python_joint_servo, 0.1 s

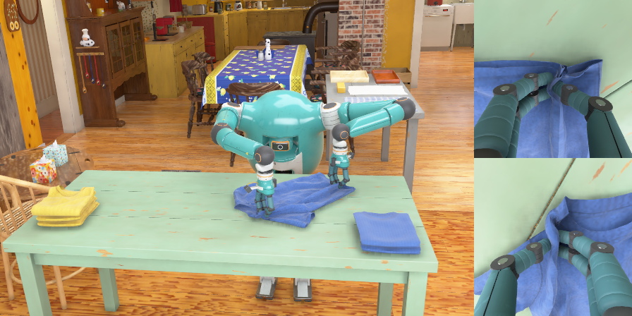R joints 122 29 -80 50 94 -89 -168, 644 -19 797, 0 -1 -100, -82 -58 1, 2, tips 0 -9 143, 12 10 145, -12 9 145. L joints 113 97 -82 140 -84 78 111, 363 262 797, -2 0 -100, 73 68 -2, 0, tips 0 7 143, 12 -8 144, -12 -8 144. Torso joints 325. Base. Camera 2314 183 1661, -92 -17 -35, -16 99 -4
right.servo_j([2.127, 0.501, -1.390, 0.875, 1.640, -1.553, -2.924])
right.gripper.move(0.002)
right.move_thumb(0.000, -0.009, 0.143)
right.move_index(0.012, 0.010, 0.145)
right.move_middle(-0.012, 0.009, 0.145)
left.servo_j([1.971, 1.694, -1.434, 2.440, -1.462, 1.359, 1.935])
left.gripper.move(0.000)
left.move_thumb(0.000, 0.007, 0.143)
left.move_index(0.012, -0.008, 0.144)
left.move_middle(-0.012, -0.008, 0.144)
torso.move(0.325)
base.move(0.000, 0.000, 0.000)

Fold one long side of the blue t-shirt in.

right.servo_j([2.137, 0.519, -1.379, 0.898, 1.643, -1.560, -2.914])
right.gripper.move(0.000)
right.move_thumb(0.000, 0.007, 0.134)
right.move_index(0.012, -0.005, 0.139)
right.move_middle(-0.012, -0.004, 0.139)
left.servo_j([1.990, 1.700, -1.416, 2.438, -1.432, 1.381, 1.930])
left.move_thumb(0.000, -0.009, 0.134)
left.move_index(0.012, 0.005, 0.139)
left.move_middle(-0.012, 0.005, 0.138)
